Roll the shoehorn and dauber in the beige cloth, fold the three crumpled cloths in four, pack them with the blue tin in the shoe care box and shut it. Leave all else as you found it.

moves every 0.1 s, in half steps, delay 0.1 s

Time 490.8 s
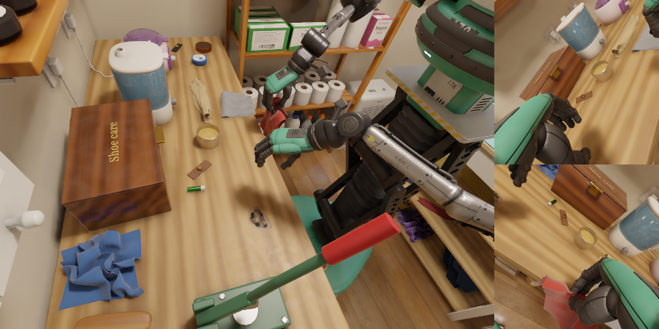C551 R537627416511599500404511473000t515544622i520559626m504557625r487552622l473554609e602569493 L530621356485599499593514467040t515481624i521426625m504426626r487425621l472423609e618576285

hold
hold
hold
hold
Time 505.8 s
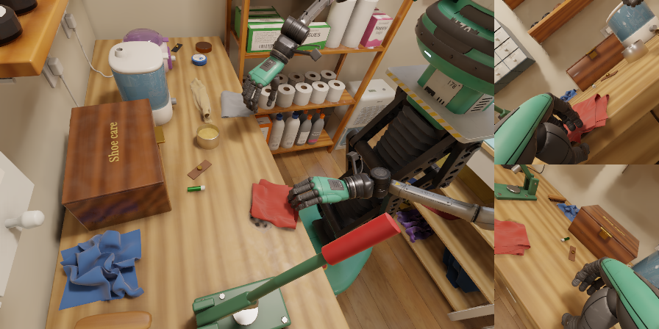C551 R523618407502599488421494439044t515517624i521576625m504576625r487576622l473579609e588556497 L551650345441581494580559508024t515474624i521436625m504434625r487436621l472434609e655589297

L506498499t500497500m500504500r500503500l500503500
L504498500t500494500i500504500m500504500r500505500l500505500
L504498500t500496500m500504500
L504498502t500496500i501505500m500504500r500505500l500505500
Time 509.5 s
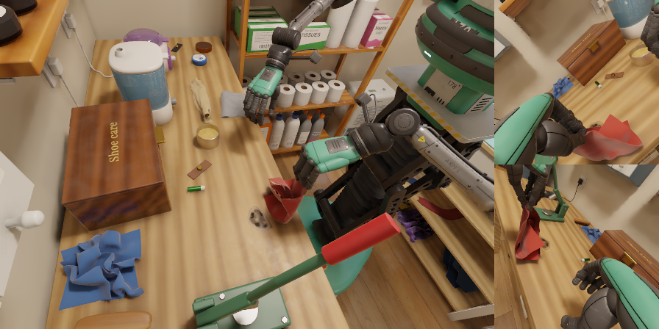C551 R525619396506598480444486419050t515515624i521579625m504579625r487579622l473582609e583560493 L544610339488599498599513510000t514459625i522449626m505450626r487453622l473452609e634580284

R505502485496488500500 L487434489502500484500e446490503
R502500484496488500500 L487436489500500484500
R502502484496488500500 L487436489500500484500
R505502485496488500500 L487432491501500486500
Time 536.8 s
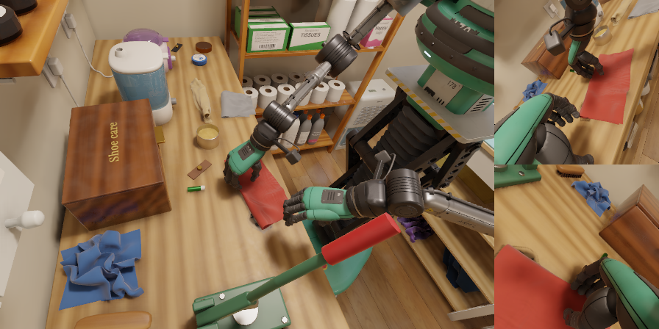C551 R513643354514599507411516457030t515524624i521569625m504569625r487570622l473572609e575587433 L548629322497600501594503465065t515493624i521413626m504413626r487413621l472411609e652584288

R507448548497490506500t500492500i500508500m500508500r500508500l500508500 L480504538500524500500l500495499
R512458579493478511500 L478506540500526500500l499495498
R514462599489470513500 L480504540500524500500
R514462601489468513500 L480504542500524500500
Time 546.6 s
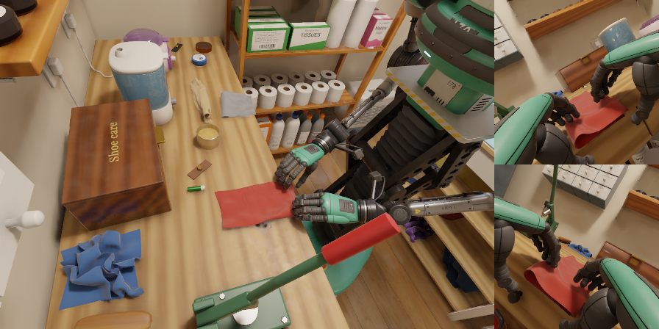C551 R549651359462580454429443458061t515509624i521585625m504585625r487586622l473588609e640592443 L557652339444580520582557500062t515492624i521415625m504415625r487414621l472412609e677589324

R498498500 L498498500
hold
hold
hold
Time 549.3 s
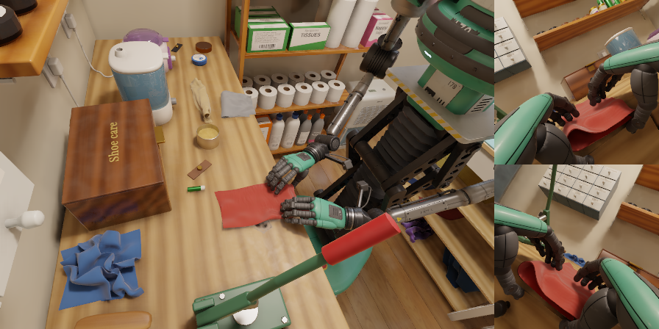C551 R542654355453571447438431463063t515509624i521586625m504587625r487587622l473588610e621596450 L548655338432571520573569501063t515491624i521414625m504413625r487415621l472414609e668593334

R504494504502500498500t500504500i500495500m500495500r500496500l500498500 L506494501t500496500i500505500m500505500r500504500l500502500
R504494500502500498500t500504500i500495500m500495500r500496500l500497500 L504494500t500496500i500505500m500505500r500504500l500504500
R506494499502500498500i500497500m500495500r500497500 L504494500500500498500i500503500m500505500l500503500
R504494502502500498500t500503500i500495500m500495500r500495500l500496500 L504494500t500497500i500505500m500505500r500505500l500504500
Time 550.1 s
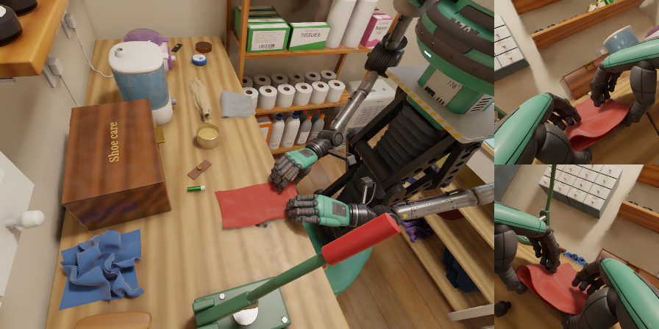C551 R543652356455573449436433462042t515518624i521575625m504576625r487575622l473577609e625595451 L550652339435573520575566500043t515481624i521424625m504422625r487425621l472423609e671592332

R502494502502500498500t500504500i500496500m500496500r500496500l500496500 L504492500502500496500t502473492i500515497m500509498r500504500l500504500
R504496502502500496500t500504500i500495500m500496500r500495500l500496500 L504494502502500496500t501481494i500512497m500509498r500505500l500505500
R504494502504500496500t500504500i500496500m500496500r500496500l500496500 L504496500499500494500t500490497i500508498m500507499r500506500l500506500
R504494502503500494500t500504500i500495500m500496500r500495500l500496500 L502494500499500494500t499498500i500502500m500504500r500506500l500506500
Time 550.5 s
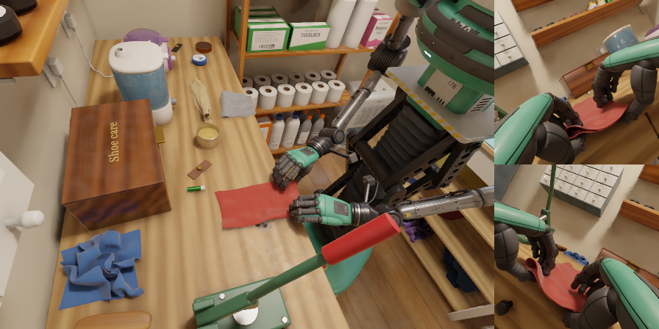C551 R544651357457575450434436461032t515523624i521569625m504570625r487570622l473573609e628594450 L552651339437575520577564501005t517457619i521441622m504432623r487431621l472429609e673591329

R502494502t500504500i500496500m500496500r500496500l500495500 L502494500499500494500t499504502i500499501m500502501r500506500l500505500
R502496502502500496500t500505500i500495500m500496500r500495500l500495500 L502496500499500494500t499508504i500498502l500504500
R502496502504500496500t500505500i500496500m500496500r500496500l500495500 L504496500499500494500t499505503i500499502m500501501r500504500l500504500
R504494502503500494500t500505500i500495500m500496500r500495500l500495500 L504494500502500496500t500500501i500501501m500502501
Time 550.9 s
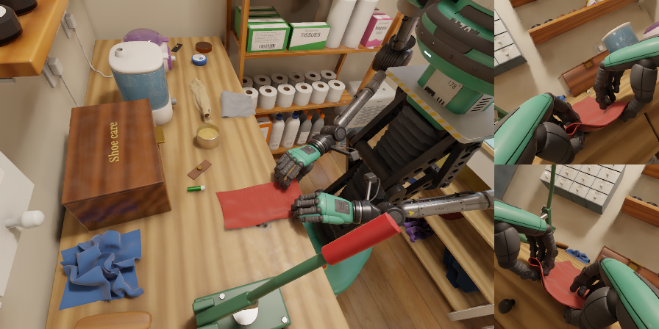C551 R545650357459577451432439460022t515528625i521563625m504565625r487564622l473567609e632594448 L552651339441578520580561500009t516461621i521439624m504435624r487437621l472435609e674590325

R504494502503500494500t500505500i500496500m500496500r500496500l500495500 L506494499502500496500t500496499i500504499m500503500r500503500l500503500
R504494502504500496500t500505500i500495500m500496500r500495500l500495500 L504494502499500494500t500495499i500504499m500503500r500503500l500503500
R504496504504500496500t500505500i500495500m500495500r500494500l500495500 L504494500499500494500i500503499m500503499r500503500
R502494502502500496500t500505500i500494500m500495500r500494500l500494500 L504494500499500494500i500502500
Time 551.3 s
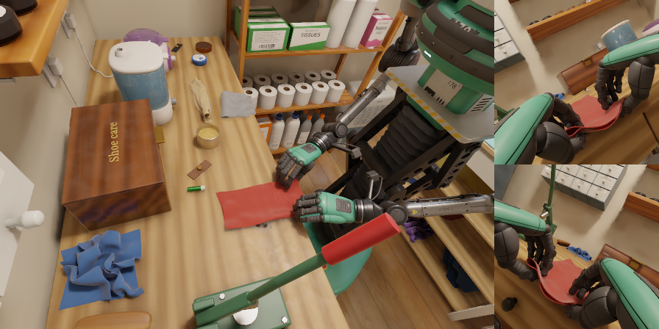C551 R546649358462580453430442458010t515534625i521558626m504560625r487558622l473560609e636593446 L553650339443580520582558501003t516458621i521443624m504438624r487441622l472439609e675589320

Rt499505500i500494500m500495500r500494500l500494500 Lt500498500i500502500m500502500r500502500l500502500
Rt499505500i500494500m500495500r500494500l500494500 L500498500t500497499i500503500m500502500
Rt500505500i500494499m500495500r500494500l500494500 Lm500502500
Rt500507499i500493498m500495500l500495500 Lt500496499i500503499m500503500r500502500l500502500
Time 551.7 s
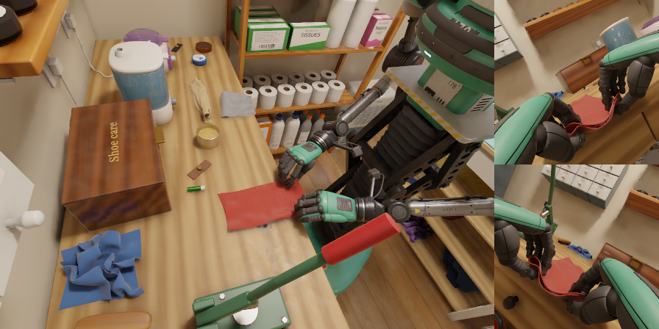C551 R546649358464581454429444458001t515538625i521553626m504554625r487551622l473553610e637593445 L554649339445581520583556501001t516458622i521443624m504440624r487443622l472441609e675589318

Rt500509499m500494500
Rt500504499i499496499m500493499 Li499504499
Rt501512496i499493498m500496498r500499500 Lt500495498r500501500l501501500
Rt502524491i498487495m501493496 Lm500503499r500501500
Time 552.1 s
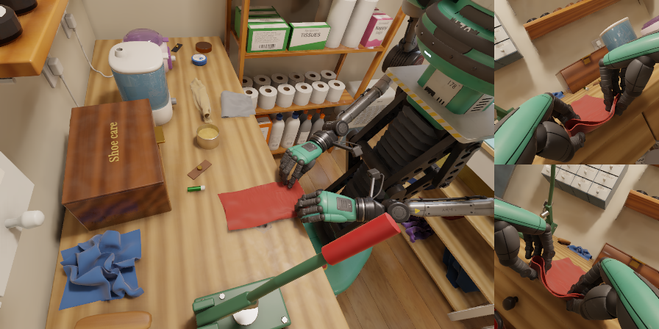C551 R546648358463581454429444458000t515537626i521551626m503551627r487547622l473549610e637593445 L554649339445581520583556501001t516458622i521444624m504441625r487445622l472443609e675589318

Rt503534485i498482492m501491494 Li500505499l500501500
Rt503534485i497481492
Lr500501500
Lt500494498l500501500
hold
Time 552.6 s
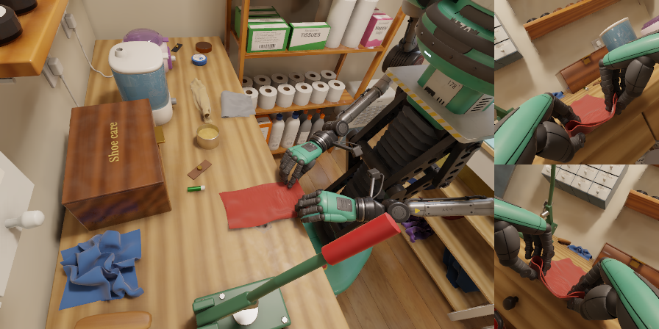C551 R546648358463581454429444458000t515541625i522551626m503549624r487547622l473549610e637593445 L554649339445581520583556501001t516459622i521444625m504442625r487447622l472444609e675589318

R500502500t503532485 L500502498
Lt500493498m500503499
hold
R500500502
Li500505498r500501500l500501500
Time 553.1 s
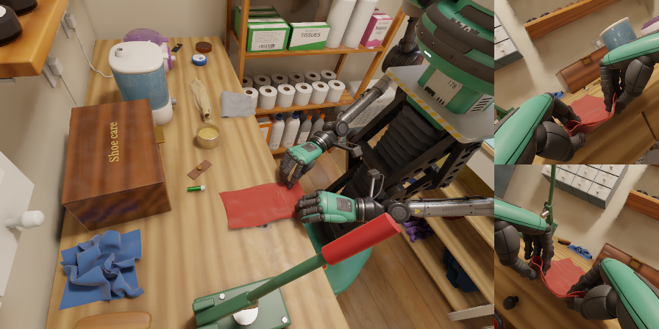C551 R546649358463581454429444458000t515541625i522551626m503549624r487547622l473549610e637593445 L554649339445581520583556501000t516458623i521444625m504442625r487447622l472445609e675589318

hold
Lt501491497i500506498m500504499
Lt501489496i499508498
Lt501485494i499510497m500506498
Lt502482492i499512495m500507497r500501500
Lt502479490i499513494m500507497l500501500
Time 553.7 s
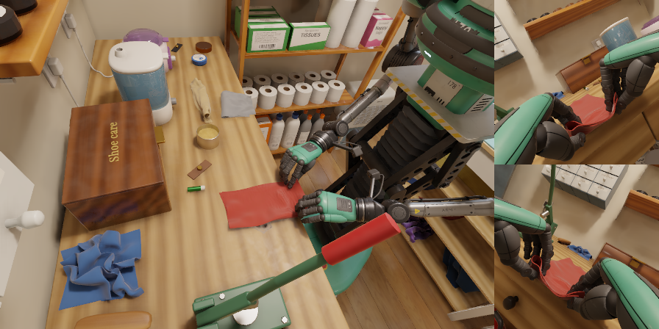C551 R546649358463581454429444458000t515541625i522551626m503549624r487547622l473549610e637593445 L554649339445581520583556501000t516458623i521444625m504443625r487448622l472446609e675589318

Lt501483493i499511496
Lt501484494m501505498
R500500500502502500500 Lt502482492i500513495m501505498
Lt502479490i500515494m501506497r500501500l500501500
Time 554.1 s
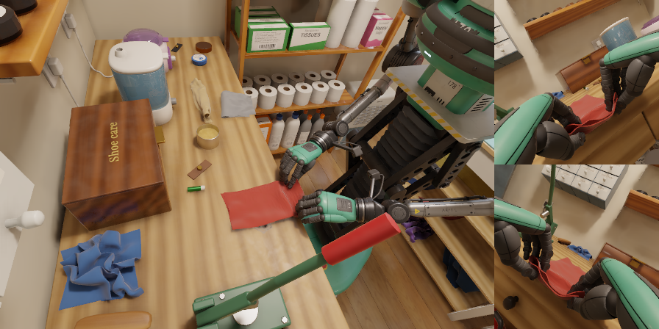C551 R546649358463581454429444458000t515541625i522551626m503549624r487547622l473549610e637593444 L554649339445581520583556501000t516457623i521444626m504444625r487448622l472447609e675589318

Lt501483492i499512495m500506498
R498502502 Lt500491497i499508497m500503499
Lt499492497
R498500502e493502511 L498498500
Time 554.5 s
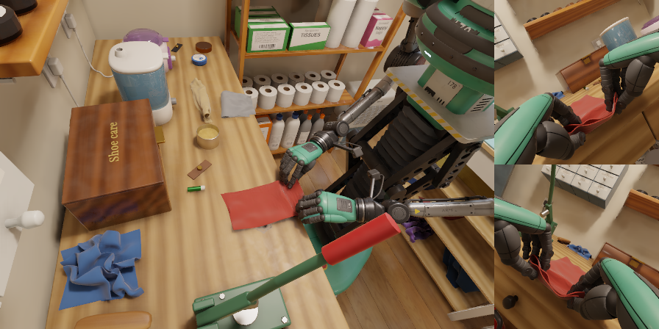C551 R546649358463581454429444458000t515541625i522551626m503549624r487547622l473549610e638593444 L554649339445581520583556501000t517458623i521444626m504444625r487449621l472447609e675589318

R496490502500500498500e491502515 L498488498502500498500t500491497
R494478505502500496500e488502525 L496478496502500496500
R491462507503500490500e481500536 L494464497503500492500
R485444509505502485500e474500545 L492452497503500488500
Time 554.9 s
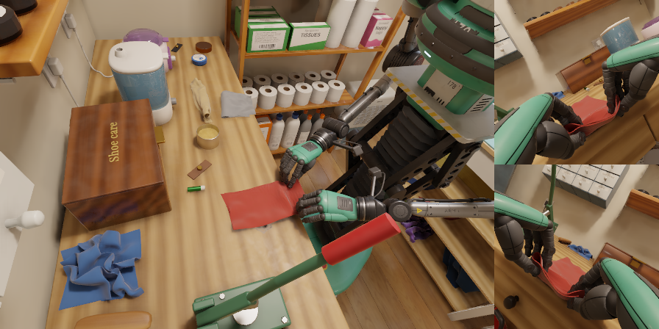C551 R546646358466582454428446456000t515541625i522551626m503548624r487547622l473549610e636593447 L553646338448583521585553501000t517457623i522444626m504446624r487449621l472448609e675588310

R481436512504504484500e468500545 L490442499505500485500t500490496i499509497m500502499
R487442507504502482500e465502537 L490442499504500482500t500487495i499511496m500503499
R487442507506500481500 L490440499506500479500t500485493i499512495
R489440507506500479500 L490440499504500480500t501482492i498514495m500504499r500501500
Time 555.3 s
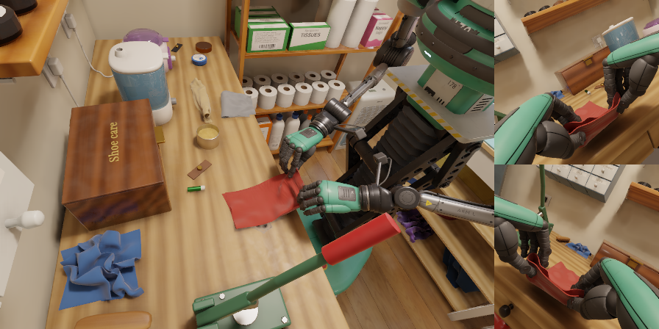C551 R544634360476587457421457456000t516541625i522552626m503548624r487547622l473549610e630593454 L552635339457587524590543503000t517457623i522443626m504446624r487449621l472448609e666580289

R487436511508500477500m501494497 L490436503506500477500t501480490i498516494m500505498l500501500
R488432517508500475500 L489430507506500475500t501478489i498517493
R486428519507500473500 L489428509507500473500t501478489i498518493m501505498
R488428519507500471500 L489428509507500471500
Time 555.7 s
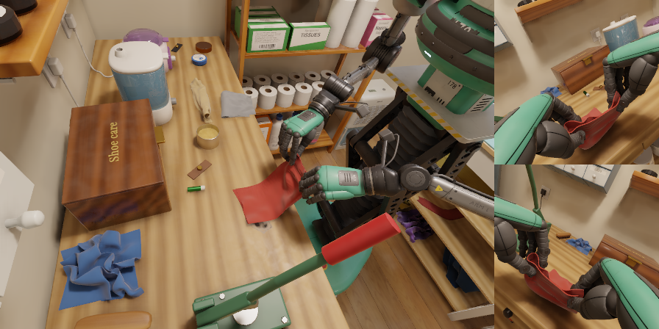C551 R542621362490592461415472455000t516542625i523552626m504548624r487547622l473549610e621594457 L550622341472592528596528505000t517455623i521443626m504448624r487450621l472448609e655574277

R490428521509500473500 L493428511507500471500t501478489
R492428525509498473500 L495428515505500473500i500519492m500505497r500501500
R495428527509498473500 L498430516505500473500e443490489
R499430528507498473500 L498430518505500473500e439494494
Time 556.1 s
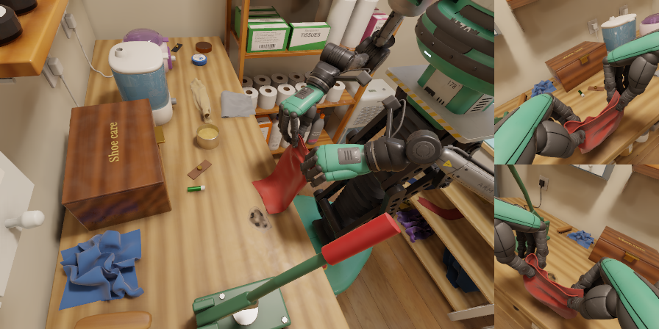C551 R542607366508594466412490454000t516542625i523552626m504548624r487547622l473549610e610595454 L550608344489594533599509506000t519454622i522442627m504448624r487451621l472448609e644571274

R509434529507498473500 L508434523507500473500
R517446533508498475500 L519446526506500475500
R527480528506500481500 L528480521504500482500
R528516521 L530514515
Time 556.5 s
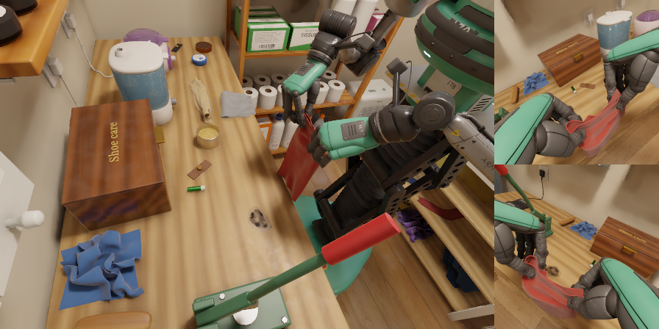C551 R545597371522593470412506454000t516542625i523553626m504548624r487547622l473549610e604595452 L554598350504593537600493506000t519454622i523442627m504449623r487451621l472448609e636571274

R521524514502498496500 L521524506502500496500
hold
hold
hold
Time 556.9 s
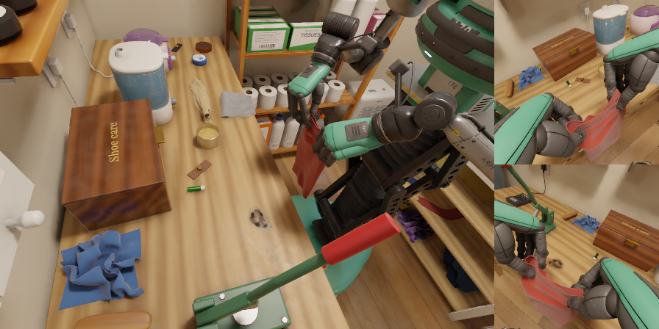C551 R549600372524593471412508453000t516542625i523553626m504548624r487547622l473549610e607595454 L557601351506592538599491505000t519454622i523442627m504449623r487451621l472448609e638572275

hold
hold
hold
hold
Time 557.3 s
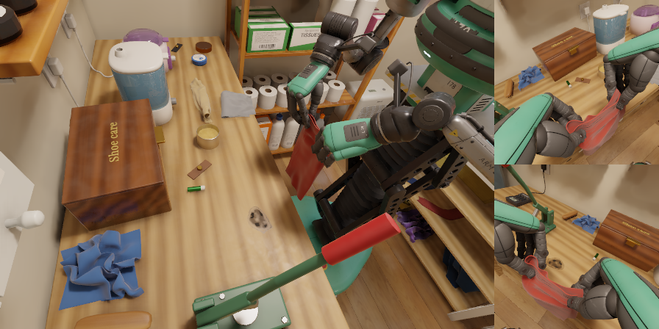C551 R548600372524593471412508453000t516542625i523553626m504548624r487547622l473549610e607595454 L556601351506592538599491505000t519454622i523442627m504449623r487451621l472448609e638572274

R498500502
hold
L498500496
hold
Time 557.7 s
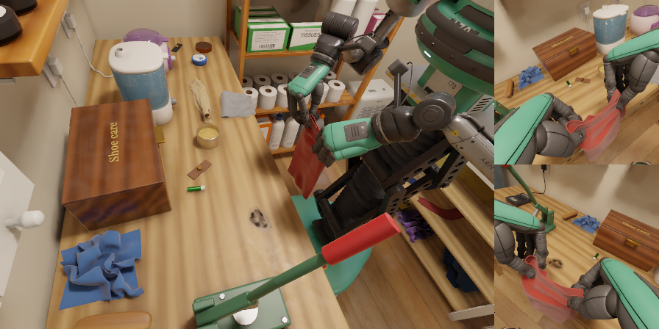C551 R548600372524593471412508453000t516542625i523553626m504548624r487547622l473549610e607595454 L556601351506592538599491505000t519454622i523442627m504449623r487451621l472448609e638572274

hold
hold
hold
hold
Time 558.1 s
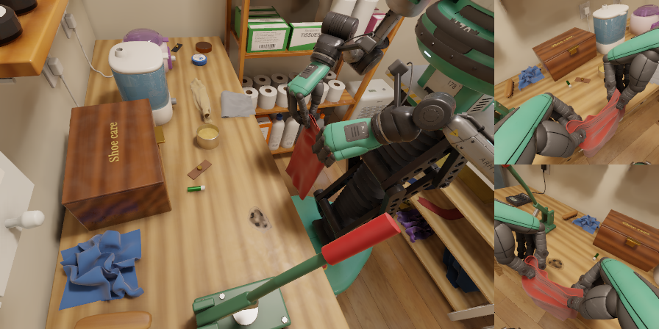C551 R548600372524593471412508453000t516542625i523553626m504548624r487547622l473549610e607595454 L557601351506592538599491505000t519454622i523442627m504449623r487451621l472448609e638572275

hold
hold
hold
hold
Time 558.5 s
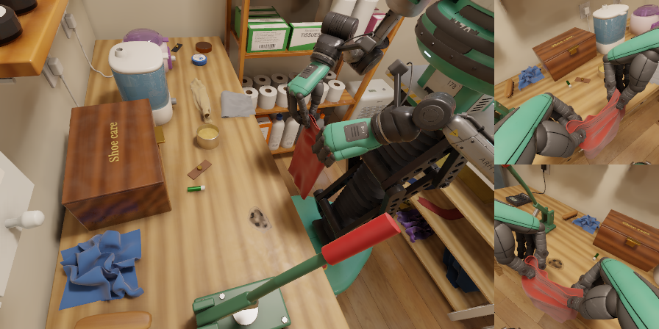C551 R548600372524593471412508453000t516542625i523553626m504548624r487547622l473549610e607595454 L557601351506592538599491505000t519454622i523442627m504449623r487451621l472448609e638572275

hold
hold
hold
hold
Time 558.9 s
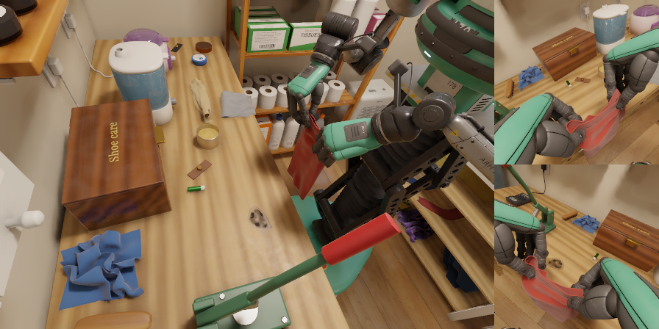C551 R548600372524593471412508453000t516542625i523553626m504548624r487547622l473549610e607595454 L557601351506592538599491505000t519454622i523442627m504449623r487451621l472448609e638572275

hold
hold
hold
R496534500 L494532497498500502500
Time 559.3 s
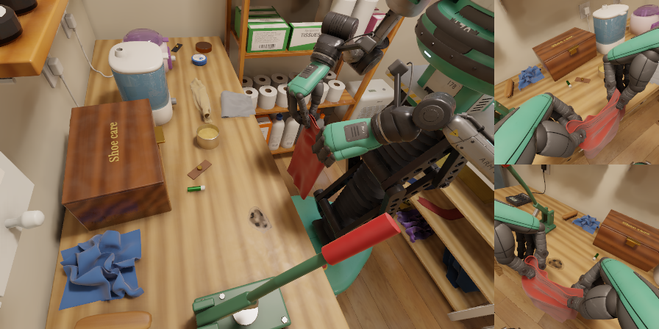C551 R548600372524593471412508453000t516542625i523553626m504548624r487547622l473549610e607595454 L557601351506592538599491505000t519454622i523442627m504449623r487451621l472448609e638572275

R488564497500500504500 L485562493498500504500
R465578491499498508500 L463576488497500508500
R438566484495498513500 L436564480495500513500
R416556478495498515500 L413554474496500516500
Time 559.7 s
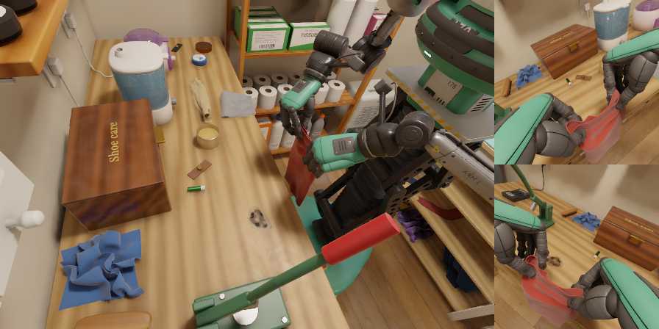C551 R542613370520593470412504453000t516542625i523553626m504548624r487547622l473549610e609595455 L550614349502593536600496505000t519454622i523442627m504449623r487451621l472448609e638575277

R405548475495500515500 L403546471496500516500
R403542473496500516500 L401540469496498516500
R405538473496500516500 L403536469496498516500
R405534475495500515500 L405536471495498515500
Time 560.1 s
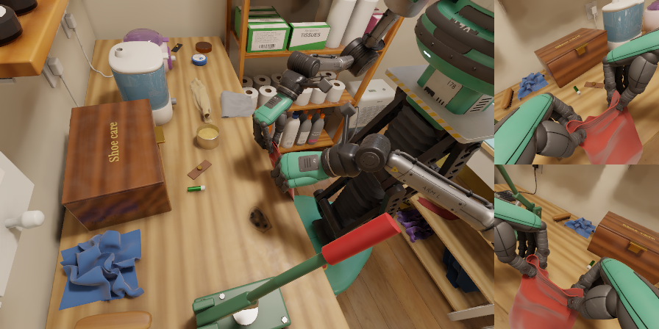C551 R523622365511594467412494453000t516542625i523553626m504548624r487547622l473549610e600595449 L531622344493594534600506505000t519454622i523442626m504449623r487451621l472448609e631578282

R405534475497500512500 L405534471497500512500e444504525
R405532475 L403530471497500508500e438498524
R407530475e427478467 L405526471e434494526
R414524478e421470477 L413524472e436492528
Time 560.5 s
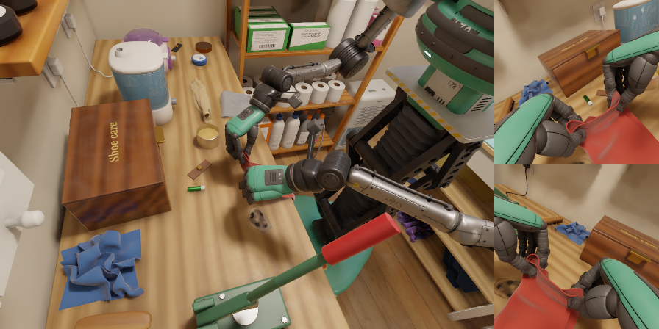C551 R504628360506594466412489453000t516542625i523552626m504548624r487547622l473549610e587592442 L512629339488594532599511505000t519454622i523442626m504449623r487451621l472448609e619578287

R426518483 L425518477500498502500
R467504495500500500500 L467504489500498500500
R513490505500500498500 L512490501500500498500
R548484516500500498500 L547482510500500498500
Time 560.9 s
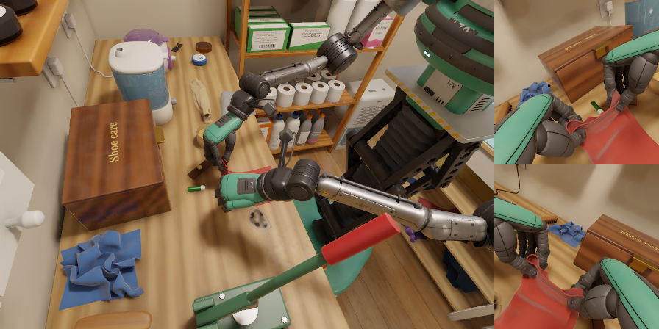C551 R497630358507594466412490453000t516542625i523553626m504548624r487547622l473549610e580589440 L505631337489594532599510505000t519454622i523442626m504449623r487451621l472448609e613577290

R562486518500500496500 L562486514502500496500
R566498522501500494500 L568498516501498494500
R564506520503500492500 L564506516501500494500
R560516518502498496500 L560516514500500498500
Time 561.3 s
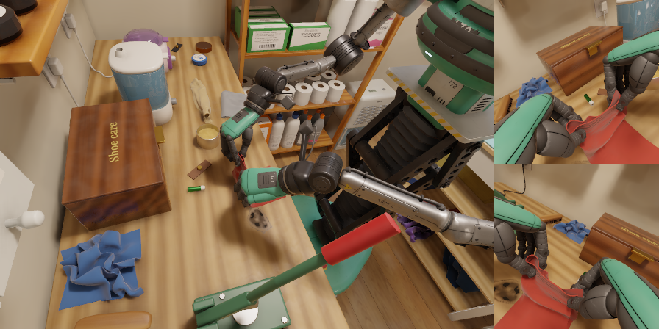C551 R509629361510594467412493454000t516542625i523553626m504548624r487547622l473549610e588592446 L518629340492594533600506506000t519454622i523442626m504449623r487451621l472448609e621579287

R554520517498498502500 L551518511498500504500
R535516513498498504500 L535514509
R517506506
hold
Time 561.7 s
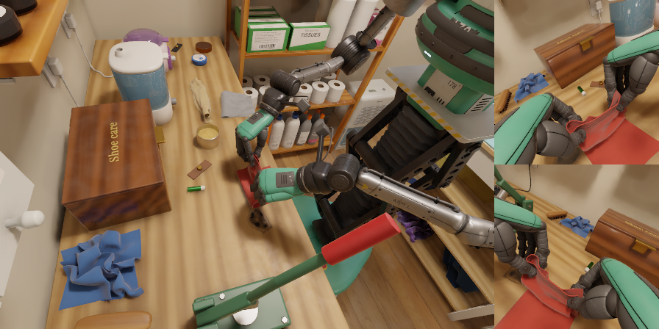C551 R517631363509594467412492453000t516542625i523552626m504548624r487547622l473549610e594594450 L525632342490594533600508506000t519454622i523442626m504449623r487451621l472448609e628580286

R498502502500500500500
hold
hold
hold
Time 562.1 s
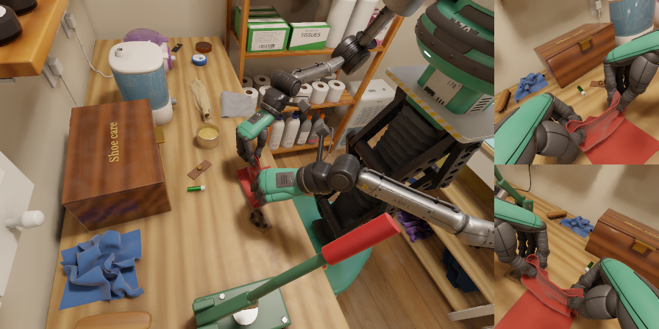C551 R517631363509594467412492454000t516542625i523553626m504548624r487547622l473549610e595594450 L525632342491594533600508506000t519454622i523442626m504449623r487451621l472448609e628580286

R513514509495494513500 L516512504495496515500
R525528514493492527500 L531526511493492527500
R534538521491492533500 L540538518489492533500
R534538519489492535500 L536536517489494535500
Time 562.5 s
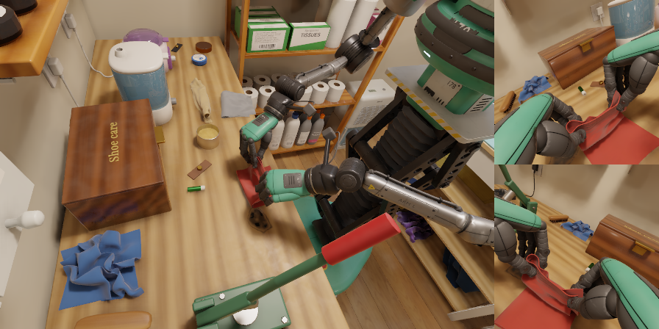C551 R520635365497593463416478451000t516542625i523552626m504548624r487547622l473549610e602594455 L529636344477593528597522509000t519454622i523442626m504449623r487451621l472448609e637585290

R528542517489494533500 L532540517489494533500e576538563
R524542516489494529500 L527540513489494531500
R515536513490494523500 L519536510490494525500
R511528511494494517500 L517530506492496517500
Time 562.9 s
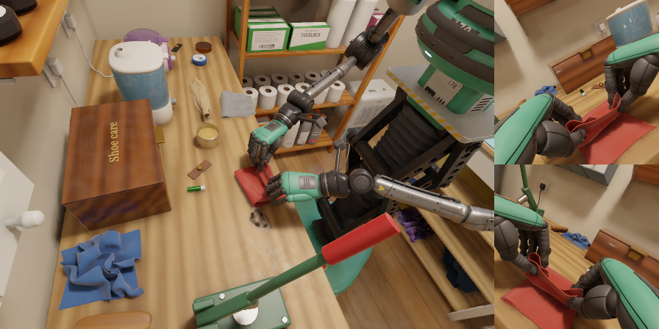C551 R524643368481588456424458450000t515542625i523552626m504548624r487547622l473549610e608593460 L534643347457588521590542510000t519454622i523442626m504449623r487451621l472448609e651592303

R505516508497496510500 L510518503495496511500
R502508504
hold
L500500496500500500500
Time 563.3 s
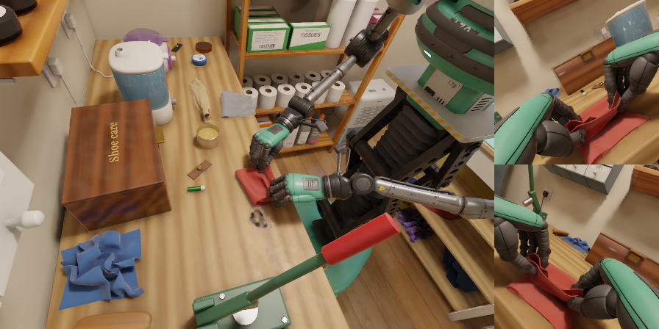C551 R525644368477586455427454449000t515542625i523552626m504548624r487547622l473549610e608593462 L535645348453586519588546510000t519454622i523442626m504449623r487451621l472448609e655594310

hold
hold
hold
R500500504501500494500t503527487i497482492m501496497r500501500l499501500 L500500498501500494500t499482491i497517493m500502499r500499500
R500500504503500490500t501513493i498492496m501502499r500506500l499505500 L502500498503500490500t497494497i498509496m500497501r500494500l500495500
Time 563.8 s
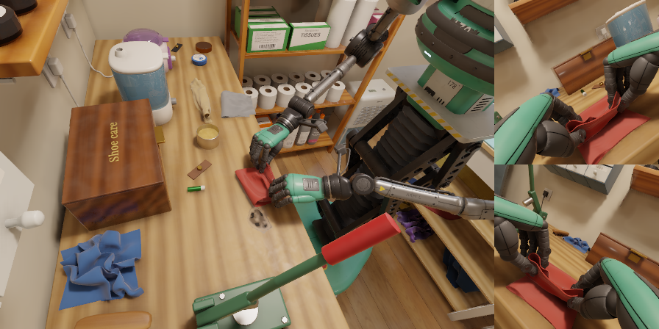C551 R525645368478586455427454449000t515542625i522552626m504548624r487547622l473549610e608593462 L535645348453586519588546510000t519454622i523442626m504449623r487451621l472448609e654593308

R500500504505500487500t500497498i499504499m500509501r500512500l499511500 L502500498505500485500t496507501i498501498m500492502r500490500l501494500
R501502506507502485500t500498500i500499499m500504502r500505500l499505500 L502500496505500485500t496510502i499501499m500494502r500492500l500494500
R501502506506502483500t499492501i499503499m500509502r500507500l501507500 L504500498505500485500t496516502i499495499m500490501r500491500l499490500
R502500504506500483500t499486501i499509499m500511501r500509500l501508500 L506500501506500483500t498519501i500488500m500489500r500490500l500491500
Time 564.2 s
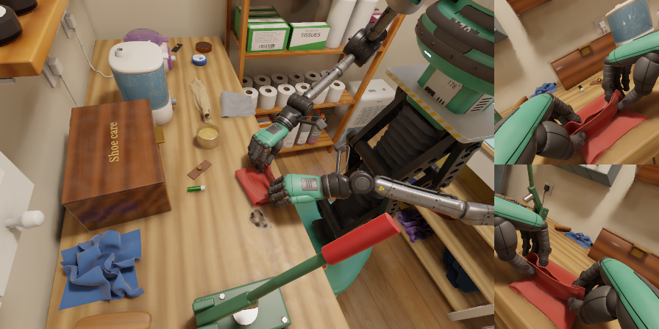C551 R526645369486590458423463448000t515540624i521556626m504554625r487555622l471557610e607592462 L535646347462590522592537512004t516461624i521442625m504442625r487442621l473442609e650591302

R504500504506498483500t500485500i500513499m500513500r500511500l501512500 L506500501506500483500t499512500i500491500m500491500r500491500l500492500
R504500504507500485500t500499500i500501500m500501500r500501500l500501500 L506500501506500483500t500501500i500499500m500499500r500498500l501497500
R506500503505500485500t500499500i500501501m500501500r500502500l500502500 L506500501507500485500t501501500i500498500m500497500r500496500l500494500
R506500503505500487500t500496500i500505500m500505500r500506500l500506500 L508500501505500487500t501506500i500492500m500492500r500492500l500490500
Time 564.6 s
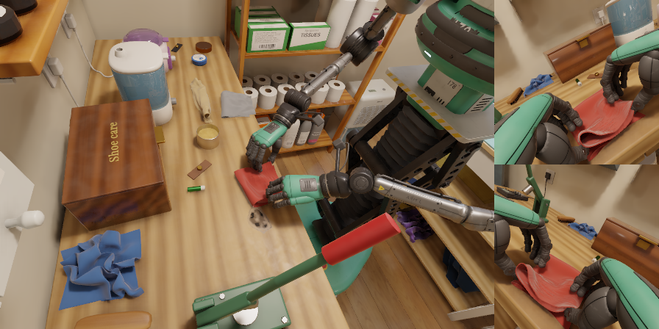C551 R527645370496592462419474447019t515529625i521563625m504564626r487563622l472565610e604592462 L537646348472592526596525513024t514474624i521434625m504434625r487434621l473433609e647590297

R507500505505500487500t500489500i500512500m500512500r500510500l501510500 L508500501505500487500
R509500505505500487500t500500499i500501500m500501500r500501500l500501499 L510500503505500487500t500501500i500499500m500499500r500498500l500498500
R515502511503500490500t500498500i500502500m500502500r500502500l500502499 L516500502505500489500t500504500i500497500m500497500r500496500l500496500e494490482
R523502514503500492500t500499500i500501500m500501500r500502500l499503500 L526504503503500492500t500503500r500497500l500497500
